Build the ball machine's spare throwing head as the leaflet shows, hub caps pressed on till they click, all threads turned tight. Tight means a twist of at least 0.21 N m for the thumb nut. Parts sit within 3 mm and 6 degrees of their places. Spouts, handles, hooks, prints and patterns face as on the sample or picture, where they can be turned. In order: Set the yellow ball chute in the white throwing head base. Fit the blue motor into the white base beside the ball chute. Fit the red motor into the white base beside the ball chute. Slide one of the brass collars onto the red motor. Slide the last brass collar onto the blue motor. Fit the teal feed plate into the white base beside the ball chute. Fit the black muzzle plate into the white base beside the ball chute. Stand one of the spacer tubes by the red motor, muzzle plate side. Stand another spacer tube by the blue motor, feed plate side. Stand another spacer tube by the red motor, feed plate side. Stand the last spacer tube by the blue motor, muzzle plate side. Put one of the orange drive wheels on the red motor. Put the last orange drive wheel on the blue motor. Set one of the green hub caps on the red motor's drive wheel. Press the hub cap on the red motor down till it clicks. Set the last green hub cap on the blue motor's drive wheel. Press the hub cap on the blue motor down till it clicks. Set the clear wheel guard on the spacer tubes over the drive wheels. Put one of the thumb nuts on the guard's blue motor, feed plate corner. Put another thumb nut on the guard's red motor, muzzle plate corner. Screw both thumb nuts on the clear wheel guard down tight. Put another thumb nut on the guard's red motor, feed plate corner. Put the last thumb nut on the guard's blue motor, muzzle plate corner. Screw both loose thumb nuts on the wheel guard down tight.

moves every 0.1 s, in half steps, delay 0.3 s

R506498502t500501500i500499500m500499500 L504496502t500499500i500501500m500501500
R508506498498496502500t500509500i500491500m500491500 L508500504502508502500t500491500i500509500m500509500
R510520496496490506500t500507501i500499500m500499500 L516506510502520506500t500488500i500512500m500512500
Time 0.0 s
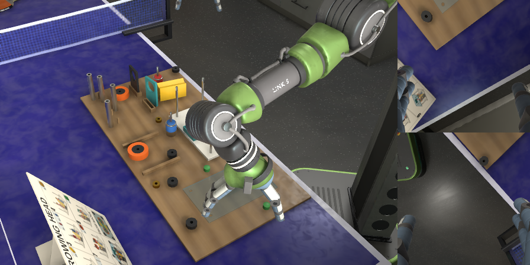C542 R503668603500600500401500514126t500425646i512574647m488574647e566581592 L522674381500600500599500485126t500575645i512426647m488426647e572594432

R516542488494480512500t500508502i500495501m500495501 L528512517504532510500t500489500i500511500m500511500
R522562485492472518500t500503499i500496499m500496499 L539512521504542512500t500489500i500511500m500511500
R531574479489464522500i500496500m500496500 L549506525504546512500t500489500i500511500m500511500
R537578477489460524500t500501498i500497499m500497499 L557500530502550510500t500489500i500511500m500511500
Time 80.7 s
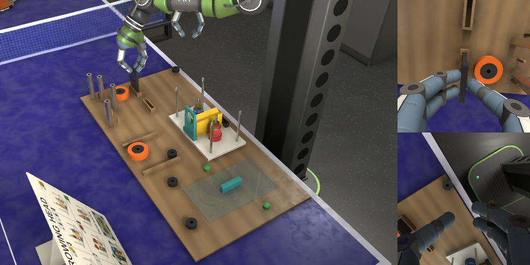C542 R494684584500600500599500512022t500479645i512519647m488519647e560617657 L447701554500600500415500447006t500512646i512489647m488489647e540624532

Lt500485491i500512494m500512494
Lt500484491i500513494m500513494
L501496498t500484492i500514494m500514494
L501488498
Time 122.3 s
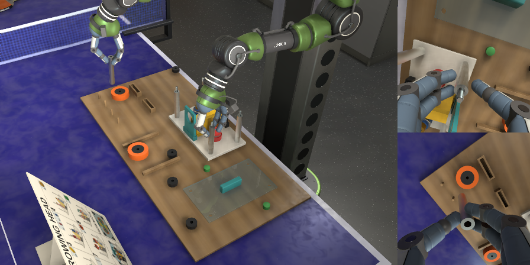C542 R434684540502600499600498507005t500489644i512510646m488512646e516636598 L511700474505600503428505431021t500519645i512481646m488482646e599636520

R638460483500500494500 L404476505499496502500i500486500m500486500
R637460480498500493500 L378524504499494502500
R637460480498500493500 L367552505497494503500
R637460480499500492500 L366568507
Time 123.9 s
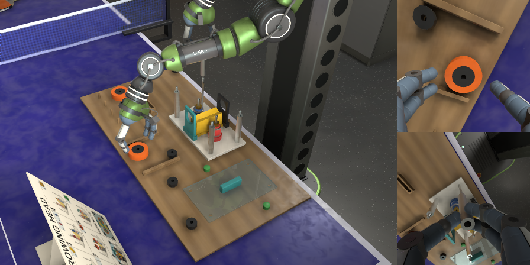C542 R505669529510599499599490507005t500489644i512510646m488512646e528637613 L457714475501600499432500426070t500544645i512457647m488457647e549630506

R500500500500500503500 L502512501
R501502498502500504500 L502526501
R503504500 L502538501
R503506500500500503500 L502538501t500495500i500504500m500504500
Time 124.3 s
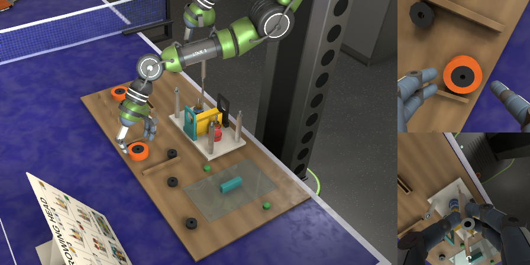C542 R505670529511599498599489507005t500489644i512510646m488512646e528637613 L457714475500600499432500426070t500544645i512457647m488457647e549630506

R503508500 L502530501i500505500m500505500
R503510500t500513495i500487495m500484493 Lt500495500i500505500m500505500
R506512502500500503500 L502506501t500495500i500505500m500505500
R509514502 Lt500497500i500502500m500502500
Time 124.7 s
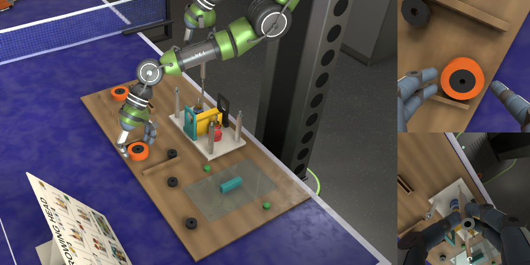C542 R505670529509600499599491507005t500489644i512510646m488512646e527637613 L457719475500600499432500426068t500543645i512458647m488458647e546629505

R509518502499500504500 Lt500492499i500506499m500506499
R507518501 Lt500485497i500511498m500511498
R502518501500500500500 Lt500483497i500513498m500514498
R497514500500500497500 Lt500486497i500511498m500512498
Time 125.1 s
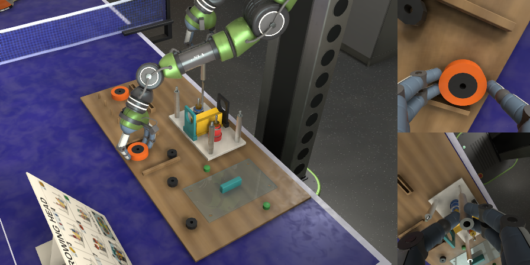C542 R506672529508600499599492507005t500488645i512509646m488511646e527637614 L457722475500600499432500426057t500537645i512463647m488463647e545628505

Lt500488498i500511499m500511499
R497504500 Lt500490499i500509499m500509499
Lt500492499i500507499m500508499
Lt500493499m500507499
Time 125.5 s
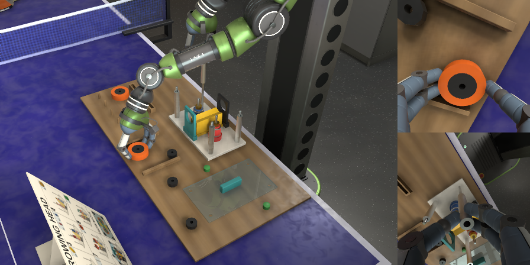C542 R506675529508600499599492507005t500488645i512509646m488511646e527637615 L457722475500600499432500426054t500535645i512464646m488464646e545628505

Li500506499
Lt500493499
R502502501
R503520500
R504542501500500503500
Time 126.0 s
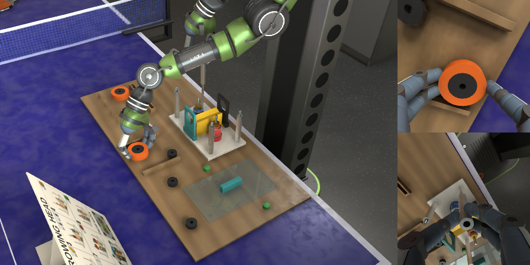C542 R505676529508600499599492507005t500488645i512509646m488511646e528637615 L457722475500600499432500426054t500535645i512464646m488464646e545628505

R504566501
R503582503
R502590501
R502590501
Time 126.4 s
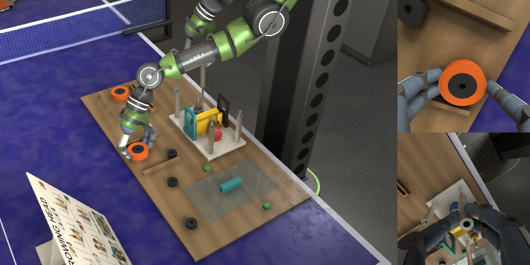C542 R505680529508600499599492507005t500488645i512509646m488511646e528637615 L457722475500600499432500426055t500535645i512464646m488464646e545628505

R502576501
R502558501
R502540501
R502526501
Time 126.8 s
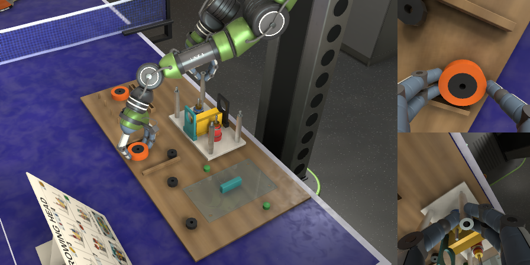C542 R505693529507600499600493507005t500488645i512509646m488511646e528637617 L457722475500600499432500426055t500535645i512464646m488464646e545628505

R502514501
R502508501
hold
hold
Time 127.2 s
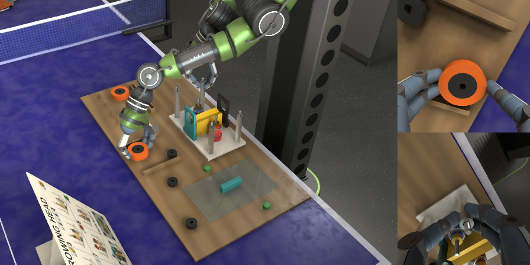C542 R505700529507600499600493507005t500488645i512509646m488511646e528637617 L457722475500600499432500426055t500535645i512464646m488464646e545628505

hold
Rt500507498i500494498m500492497
R502500501t500499500i500499500m500499500
Rt500499500i500501500m500501500
R502500501t500498500i500503500m500502500
Rt500497500i500504500m500503500 L502486501
Rt500494500i500507500m500506500 L504468501502498501500
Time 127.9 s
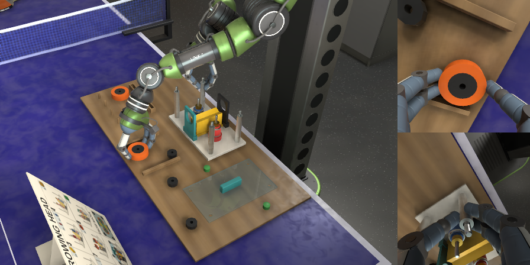C542 R505701529507600499600493507006t500487645i512509646m488512647e528637617 L457722475500600499432500426055t500535645i512464646m488464646e545628505

Rt500495500i500508500m500506500 L510436503502496501500
R502496501t500497500i500505500m500503500 L522410505500492500500
R502482501 L541392511500484500500
R502464501t500496500i500504500m500504500 L561388518500476500500
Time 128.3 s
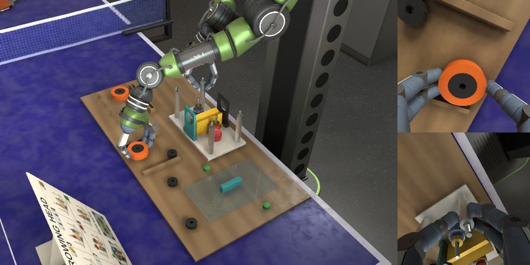C542 R505701529507600499600493507014t500483646i512513646m488516647e528637617 L457720475500600500432500426055t500535645i512464646m488464646e546629505

R496432502500504500500t500488500i500512500m500512500 L584400524500466500500
R485408505502508501500t500480500i500520500m500520500 L602414529501458498500
R451422514500520503500t500480500i500521500m500520500 L613436530500454497500
R417456524500534503500 L618450532500452497500
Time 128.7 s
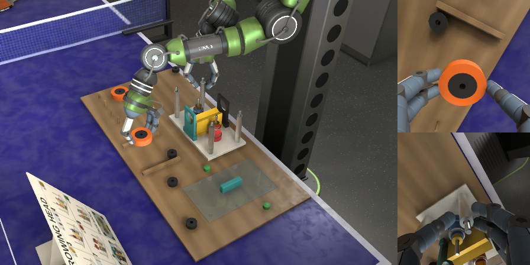C542 R505700529507600499600493507021t500480646i512518646m488519647e528637617 L460708476499600500436499423055t500535645i512464646m488464646e556633508

R389500532502544504500 L619466533500452497500
R378528536502550504500 L620474531498450499500
R374546537502550504500 L620478531498450499500
R372552536502552504500 L620480531500450500500
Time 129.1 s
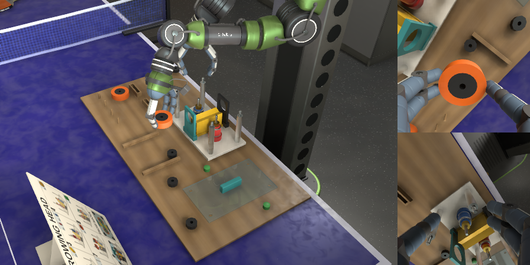C542 R500687531506600498600494498065t500458646i512540647m488540647e528637616 L478694481500600500457500410055t500535645i512464646m488464646e570637511

R371556538502552504500 L619482530501450498500
R371556538503552505500 L616488530501452498500
R371556538503552505500 L599510526500460497500
R370556536503552505500 L577532521500468497500
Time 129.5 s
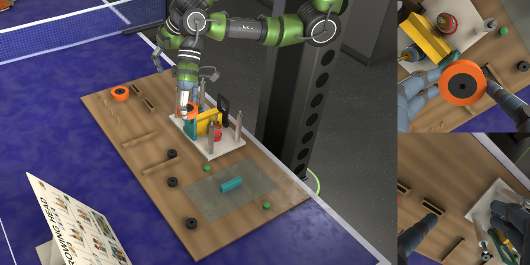C542 R480693536505600498596495472070t500456646i512543646m488542647e528638612 L496690486500600499482499402055t500535645i512464646m488464646e585638514

R370556536503552505500 L548542512
R372556536503550505500 L526540506
R382550534505546504500 L510526503
R399544530503540503500
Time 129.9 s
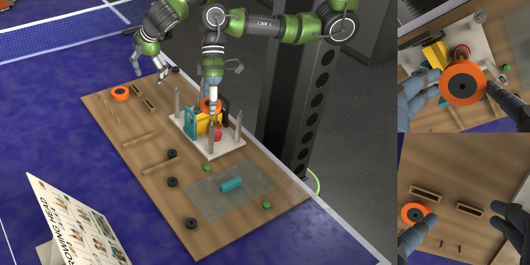C542 R460702542503600498584497446070t500456646i512543646m488543647e523637603 L512690490500600500505500400055t500535645i512464646m488464646e597637515

R428538523503530503500
R456532515500520503500
R478522507
R492510504
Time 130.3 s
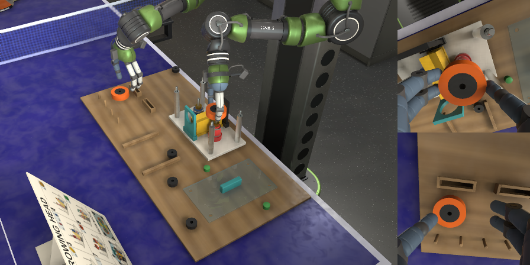C542 R441710547501600500568499426070t500456646i512543646m488543647e512635593 L515695491501600500509500400055t500535645i512464646m488464646e599637515

hold
L502500501
hold
hold
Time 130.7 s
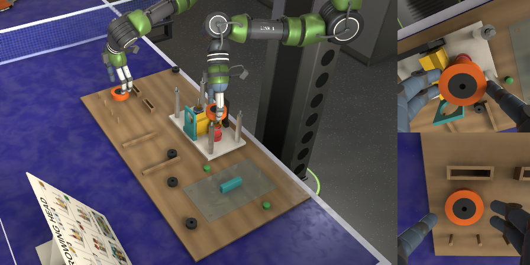C542 R435714548500600500561500421070t500456646i512543646m488543647e507634590 L515696491501600500509500400055t500535645i512464646m488464646e599637515

R502514501 L503502500
R502528501 L504504501502498501500
R502538501 L504506501
R502538501t500504500i500496500m500496500 L504508501
R503530500t500505500i500495500m500495500 L502508501
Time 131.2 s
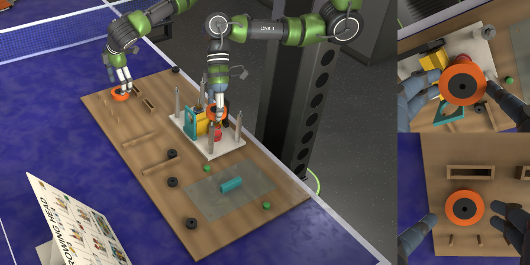C542 R435715548500600500561500421070t500456646i512543646m488543647e507634590 L515696491501600500509500400055t500535645i512464646m488464646e599637515

R502518501t500505500i500495500m500495500 L502508501
Rt500505500i500495500m500495500 L502506501
R502502501t500502500i500498500m500498500
R502500501t500508499i500494500m500494499
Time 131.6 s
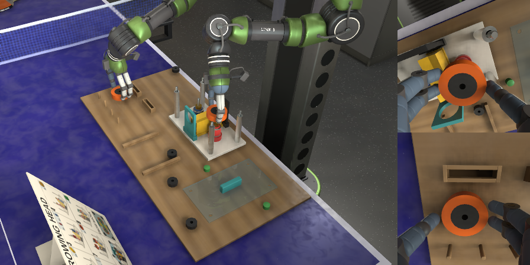C542 R435721548500600500561500421063t500460646i512540646m488539647e505633588 L516697491501600501510500401055t500535645i512464646m488464646e599636515

Rt500515497i500489499m500489498
Rt500518496i500486498m500486498
Rt500514497i500489498m500488498
Rt500511498i500490499m500490499
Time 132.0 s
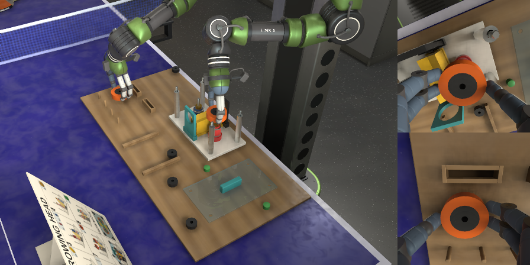C542 R435722548500600500561500421055t500464645i512536647m488536647e505633588 L516698491500600501510501401055t500535645i512464646m488464646e599636515

Rt500509499i500492499m500492499
Rt500506499i500494499m500494499 L502500501
Rt500505499i500495499 L502506501
L502514501
Rt500507499i500494499 L502522501498500499500
Rt500509499i500493499m500493499 L502528501
Rt500510499 L502526501
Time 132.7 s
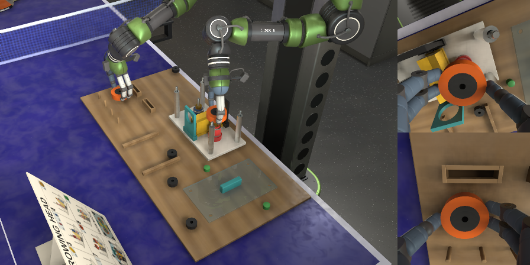C542 R435722548500600500561500421055t500464645i512536646m488536646e505633588 L516698491501600501510501401055t500535645i512464646m488464646e599636515

L502522501
Rt500509499 L502514501
hold
Rt500508499i500494499
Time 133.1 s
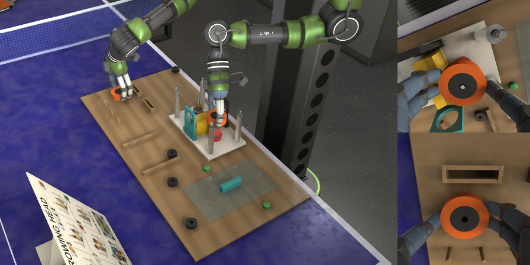C542 R435722549500600500561500421054t500464645i512535646m488535646e505633588 L516702491501600500510500401055t500535645i512464646m488464646e599637515

Rt500507499m500494499
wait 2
R502484501 Lt500496500i500503500m500503500
R503466500 Lt500500501i500500501m500500501
R511434496500498500500 Lt500501500i500498500m500498500
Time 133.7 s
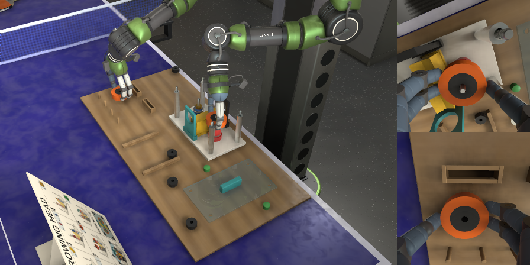C542 R435722549500600500561500421055t500464645i512536646m488536646e505633588 L516704491501600500510500401054t500536645i512464646m488464646e599637515

R521410491 L503496500t500503500i500497500m500497500
R541392480500494500500 L503484500t500504500i500496500m500496500
R560388470500492500500 L504466495t500505500i500496500m500495500
R583396458501488498500 L514444475500496500500t500504500m500497500
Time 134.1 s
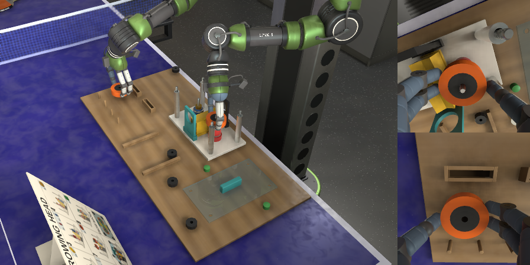C542 R435716548500600500561500421055t500464645i512536646m488536646e506634589 L515704491501600500510500401058t500537645i512463647m488462647e599637515

R598410449501486498500 L527436450500492500500t500495500i500505500m500505500
R612428443500484497500 L541456417500486500500t500488500i500512500m500512500
R618444438498482499500 L552486392499480502500t500488500i500512500m500512500
R622456436498482499500 L559518377499478502500t500488500i500512500m500512500
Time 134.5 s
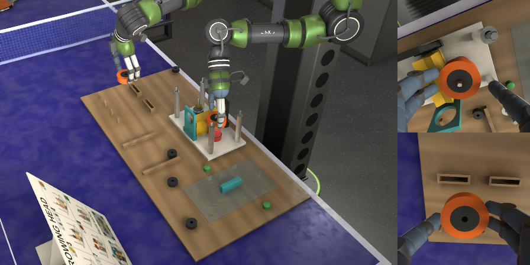C542 R444699543500600500565500424055t500464645i512536646m488536646e513635593 L516699489501600500511500401066t500542645i512459647m488458647e599637515

R625464433498482499500 L563538373499476502500t500489500i500512500m500512500
R627468434500482497500 L563548373499476502500t500497499i500503499m500503499
R627470434500480497500 L563550373497476500500t500492497i500507498m500507498
R627470434500480497500 L563550370497476500500t500499500i500501500m500501500
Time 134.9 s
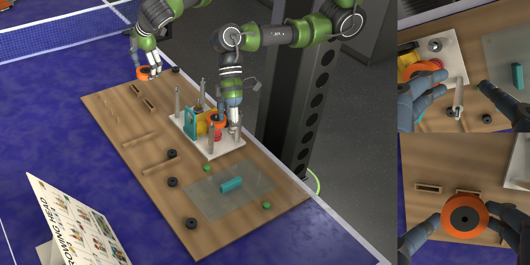C542 R462690533500600500572500430055t500464645i512536646m488536646e519636595 L524696473500600501521501402037t500527645i512473647m488472647e601636519

R628476433498480499500 L563552370497476500500t500493499i500505499m500506499
R625490433498482499500 L563552370497476500500t500489497i500509498m500509498
R618512438498484499500 L562550374497478500500t500501501i500500501m500500501
R593540453500486497500 L556546385498480499500t500497500i500503500m500503500
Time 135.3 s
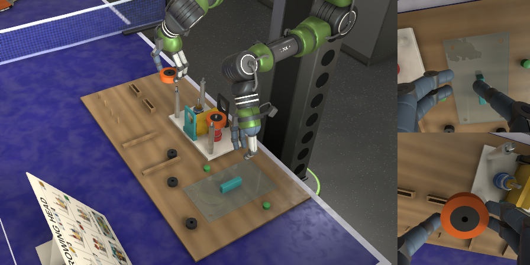C542 R482686523500600500579500438055t500464645i512536646m488536646e522637594 L533704452500600501533501406026t500521644i512479646m488478646e596637522

R564558468 L550540401498482499500t500507503i500496502m500497502
R535560483 L538530425498486499500m500498501
R517550496 L526520448497490500500i500497501
R507530501 L515510470
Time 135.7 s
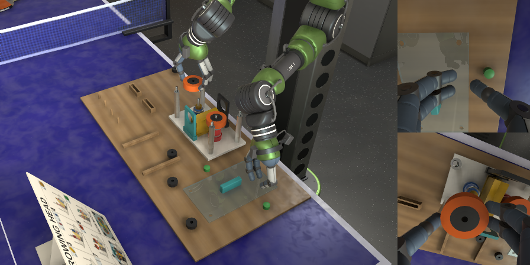C542 R499688513501600500584499445055t500464645i512536646m488536646e524636590 L543712433500600501544501410016t500516644i512483646m488482646e587638517

hold
hold
hold
hold
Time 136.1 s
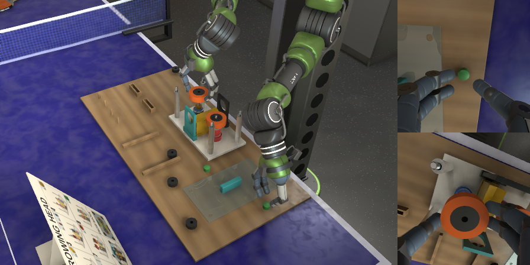C542 R502696512501600500584499446055t500464645i512536646m488536646e525636589 L547715424500600500549500413024t500521646i512480647m488480647e583638511

hold
hold
R499500502
L499498504
hold
R500498503
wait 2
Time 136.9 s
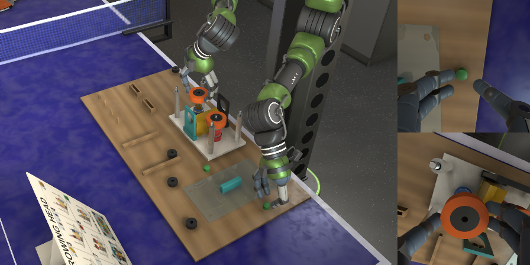C542 R502696512501600500584499446055t500464645i512536646m488536646e525636589 L547716424500600500549500413024t500521646i512480647m488480647e583638510

R500500506 L500510503
R500504506500500503500 L502524501
R500506506 L502534501
R500508506 L503536503t500495500i500505500m500504500
R502508504 L502526504t500494500m500505500
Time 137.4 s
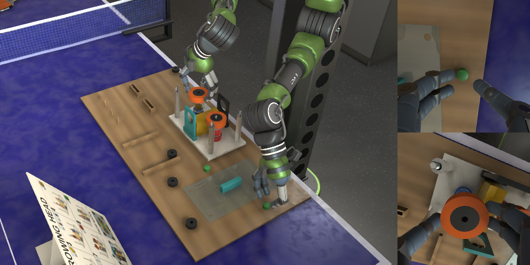C542 R502696512501600500584499446055t500464645i512536646m488536646e525636589 L547716424500600500549500413024t500521646i512480647m488480647e583638511

R502508504 L500516503t500494500i500506500m500505500
R500506503 Lt500498500i500502500m500502500
R500504503 Lt500494498i500504499m500504499
Lt500488495i500509497m500509497
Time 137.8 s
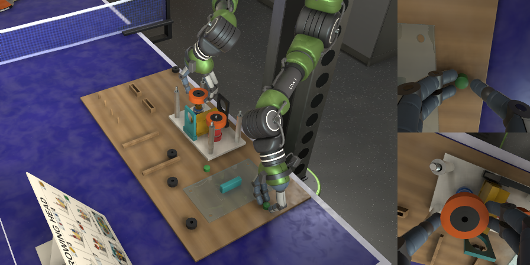C542 R502697512500600500584500446055t500464645i512536646m488536646e525636589 L547722424500600500549500413016t500517646i512484647m488484647e582637509

Lt500483492i500513495m500513495
Lt500486493
Lt500487494
Lt500488495
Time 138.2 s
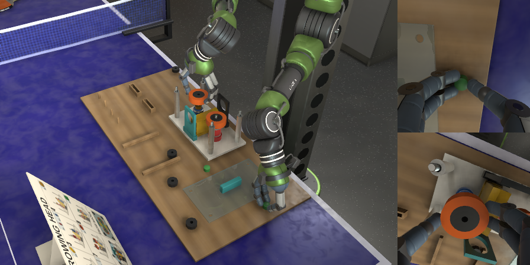C542 R502698513500600500584500446055t500464645i512536646m488536646e525636589 L547722424500600500549500413009t500512645i512487646m488486646e582637509

Li500512495m500513495
hold
R500506503
R500514503501500498500
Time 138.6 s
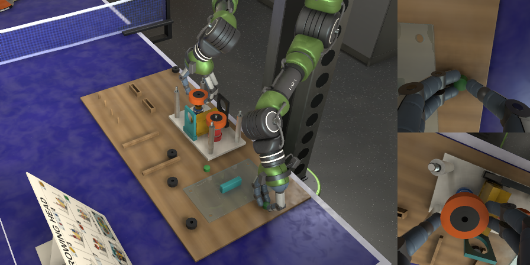C542 R502698513500600500584500446055t500464645i512536646m488536646e525636589 L547722424500600500549500413008t500511644i512487646m488486646e582637509

R500524503
R500528503
R500526503
R500520503
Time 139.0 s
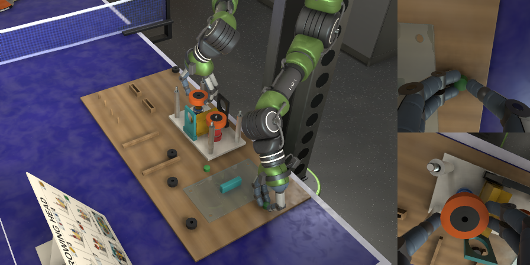C542 R502700513501600500584500446055t500464645i512536646m488536646e525636589 L547722424500600500549500413008t500512644i512487646m488487646e582637509

R502514501
hold
hold
hold
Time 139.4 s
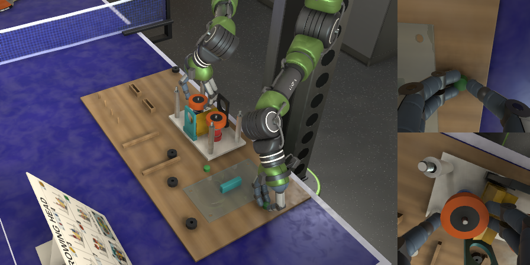C542 R502704513501600500584499446055t500464645i512536646m488536646e525636588 L547722424500600500549500413008t500512644i512487646m488487646e582637509

Rt500506500i500495500m500495500 L500482503t500489496
R500500503t500502500i500498500m500498500 L498464509
Rt500499500i500501500m500501500 L487440531
R500496503t500498500i500502500m500502500 L474426559502502501500m500511495
R502484504t500497500i500504500m500504500 L458426590503506503500t500489496i500510496
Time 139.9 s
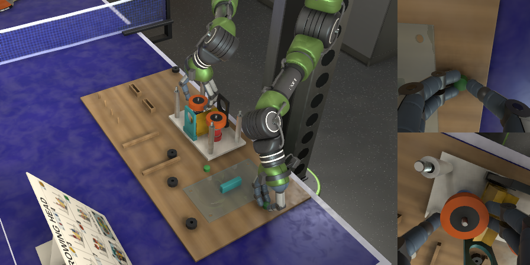C542 R502704512501600500584499446055t500464645i512536646m488535646e525635588 L547722424500600500549500413008t500512644i512487646m488487646e582637509

R500462503t500496500i500505500m500505500 L448432613504508501500m500510496
R496430505500498500500t500495500 L441442628506508502500t500490496i500509496m500509496
R488402505500494500500t500505500i500495500m500495500 L439448634506508502500
R457396516500484500500t500512500i500488500m500488500 L437450636505508504500i500508497
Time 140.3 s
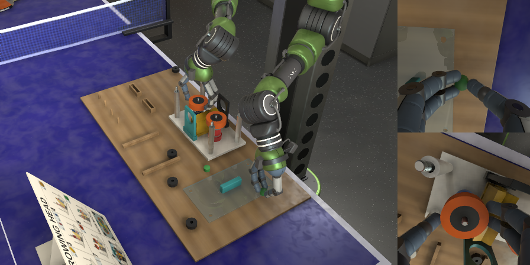C542 R502704512501600501584499446059t500461645i512538646m488538646e525636588 L544712431499600500549500413008t500513645i512488646m488487646e585638515

R423408529500472500500t500512500i500488500m500488500 L437452636505508504500
R391438542499462502500t500502500i500498500m500498500 L437452636505508504500
R371466548500456503500t500507498i500494499m500494499 L436452637507508504500
R361488550500452503500t500502500i500499500m500499500 L436452637507508504500
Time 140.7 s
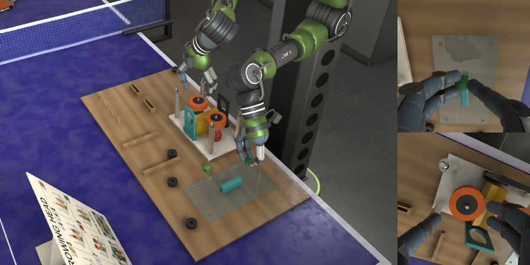C542 R500691513501600500586499449055t500464646i512536646m488536646e525636590 L534704451498600502545502411008t500513645i512488646m488487646e593637521

R358496550500450503500t500508498i500494499m500494499 L439456634507508504500
R369500546500454503500t500501501i500498501m500498501 L446472619506508502500
R387500540497460503500t500504500i500496500m500496500 L456494602
R413502531497470503500t500498501i500501500m500501500 L470514569504504501500
